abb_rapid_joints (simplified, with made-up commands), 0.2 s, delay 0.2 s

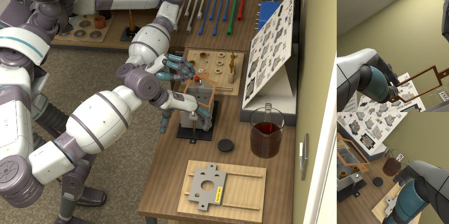R joints 107 70 -63 123 -106 73 -147, 666 -276 1039, 0 0 -100, 94 34 0, 118, tips 21 -12 152, 30 127 154, 6 127 154. L joints 107 33 -111 135 -50 -107 97, 635 -7 1029, 97 -6 -23, -23 -2 -97, 0, tips 21 -49 152, 33 -66 154, 9 -67 154. Torso joints 380. Base. Camera 934 -1412 2238, -19 69 -70, 98 20 -7
T_ROB_R: MoveAbsJ [107.4,70.2,-63.1,123.0,-106.2,72.8,-147.0], v10, fine, tool0;
T_ROB_R: g_MoveTo 118.3;
T_ROB_R: Set_thumb [21.1,-11.5,152.5];
T_ROB_R: Set_index [29.6,127.0,154.4];
T_ROB_R: Set_middle [5.7,127.3,154.4];
T_ROB_L: MoveAbsJ [107.5,33.5,-111.0,134.9,-50.3,-107.1,97.2], v10, fine, tool0;
T_ROB_L: g_MoveTo 0.0;
T_ROB_L: Set_thumb [21.3,-48.7,152.3];
T_ROB_L: Set_index [33.4,-66.0,154.4];
T_ROB_L: Set_middle [8.7,-67.4,154.0];
Set_torso [380.2];
Set_base [0.0,0.0,0.0];

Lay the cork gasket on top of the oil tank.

T_ROB_R: MoveAbsJ [107.4,70.2,-63.0,123.0,-106.1,72.8,-147.0], v10, fine, tool0;
T_ROB_R: Set_thumb [21.1,-11.6,153.2];
T_ROB_R: Set_index [29.9,127.8,154.3];
T_ROB_R: Set_middle [5.6,127.6,154.4];
T_ROB_L: MoveAbsJ [97.4,32.0,-109.2,129.6,-68.0,-109.0,92.4], v300, fine, tool0;
T_ROB_L: Set_thumb [23.3,-64.6,146.5];
T_ROB_L: Set_index [31.6,-57.5,151.1];
T_ROB_L: Set_middle [8.1,-60.3,150.7];
Set_base [-0.1,0.1,0.0];
